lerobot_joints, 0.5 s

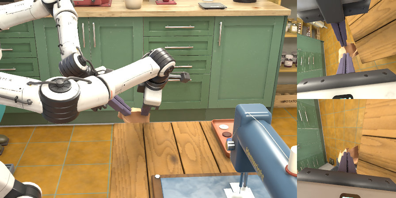R joints 78 21 -70 56 -77 81 -136, 588 -42 822, -6 57 -82, -23 -81 -55, 2. L joints 109 -13 -119 84 75 -83 74, 528 -31 822, 61 31 -73, -23 -81 -54, 2. Torso joints 238. Camera 390 -1086 1325, 18 90 -40, 98 -20 0
{"right_j1.pos": 77.9, "right_j2.pos": 20.9, "right_j3.pos": -70.0, "right_j4.pos": 56.4, "right_j5.pos": -76.7, "right_j6.pos": 80.5, "right_j7.pos": -136.3, "right_grip.pos": 2, "left_j1.pos": 108.8, "left_j2.pos": -13.2, "left_j3.pos": -118.6, "left_j4.pos": 84.4, "left_j5.pos": 75.2, "left_j6.pos": -83.4, "left_j7.pos": 74.1, "left_grip.pos": 1, "t1.pos": 237.8}

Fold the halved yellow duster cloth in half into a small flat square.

{"right_j1.pos": 78.9, "right_j2.pos": 25.8, "right_j3.pos": -70.7, "right_j4.pos": 60.4, "right_j5.pos": -76.9, "right_j6.pos": 84.2, "right_j7.pos": -135.2, "right_grip.pos": 1, "left_j1.pos": 105.7, "left_j2.pos": -16.0, "left_j3.pos": -113.0, "left_j4.pos": 79.6, "left_j5.pos": 74.0, "left_j6.pos": -85.7, "left_j7.pos": 73.2, "left_grip.pos": 0, "t1.pos": 237.7}
